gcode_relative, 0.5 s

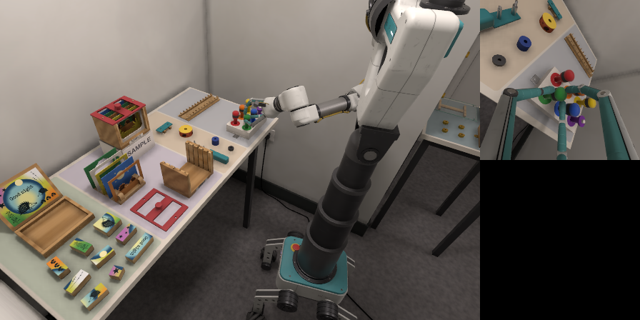R 415 -316 894, 65 -38 -66, -15 -91 38, 28, tips 0 -19 197, 16 10 199, -17 16 199. Base. Camera 216 709 1595, 16 -72 -68, -97 -25 4

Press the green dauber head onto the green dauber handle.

G91 G1 X-0.7 Y28.7 Z31.5 A0.2 B1.5 C7.7 S47.0
M100 (thumb) 0.0 -11.6 2.3
M100 (index) 11.2 6.0 1.0
M100 (middle) -8.0 0.1 0.9
